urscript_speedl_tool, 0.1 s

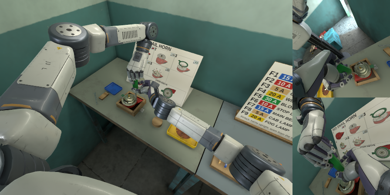R -51 482 512, -85 31 42, 44 0 90, 19, tips 15 23 124, 15 71 126, 6 43 74, -10 41 66, -22 39 59. L -55 440 513, 0 100 0, 45 0 90, 12, tips 16 -28 124, 15 -65 126, 7 -45 62, -10 -42 56, -22 -42 51. Base. Head 24 48. Camera 646, 0 74 67, 100 0 0

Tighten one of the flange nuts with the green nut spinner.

speedl(in_tool([0.000, 0.000, 0.000, 0.00, 0.00, 0.00]), a=5) # right
rq_move(219) # right
set_thumb([0.000, 0.012, 0.000]) # right
set_index([0.001, -0.026, 0.001]) # right
set_middle([0.000, 0.000, 0.000]) # right
set_ring([0.000, 0.000, 0.000]) # right
set_little([0.000, 0.000, 0.000]) # right
speedl(in_tool([0.000, 0.000, 0.000, 0.00, 0.00, 0.00]), a=5) # left
rq_move(215) # left
set_thumb([-0.005, 0.022, 0.001]) # left
set_index([0.002, -0.030, 0.002]) # left
set_middle([0.000, 0.000, 0.000]) # left
set_ring([0.000, 0.000, 0.000]) # left
set_little([0.000, 0.000, 0.000]) # left
set_base([0.000, 0.000, 0.00])
set_head([0.00, 0.00])
